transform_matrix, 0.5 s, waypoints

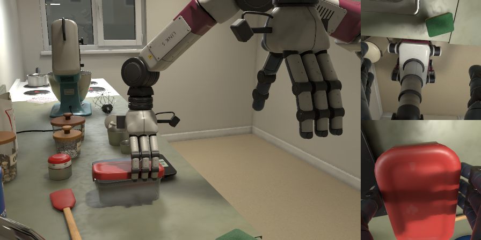R 593 -411 75, 6 12 -99, 5 99 12, 92, tips 0 -57 145, 23 53 147, 0 53 147, -23 53 147. L 459 -33 294, 0 0 -100, 0 -100 0, 126, tips 0 76 145, 23 -74 147, 0 -74 147, -23 -74 147. Camera 773 391 415, -32 -91 -26, -94 33 0
right matrix: -0.997 0.047 0.057 0.593 0.053 0.992 0.115 -0.411 -0.051 0.118 -0.992 0.075; gripper: 0.092; thumb: 0.000 -0.057 0.145; index: 0.023 0.053 0.147; middle: 0.000 0.053 0.147; ring: -0.023 0.053 0.147
left matrix: 1.000 0.000 0.000 0.459 0.000 -1.000 0.000 -0.033 0.000 0.000 -1.000 0.294; gripper: 0.126; thumb: 0.000 0.076 0.145; index: 0.023 -0.074 0.147; middle: 0.000 -0.074 0.147; ring: -0.023 -0.074 0.147

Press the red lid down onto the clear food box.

right matrix: -0.999 0.053 -0.012 0.595 0.053 0.998 0.018 -0.408 0.013 0.017 -1.000 0.067; gripper: 0.077; thumb: 0.000 -0.032 0.145; index: 0.023 0.039 0.147; middle: 0.000 0.039 0.147; ring: -0.023 0.039 0.147
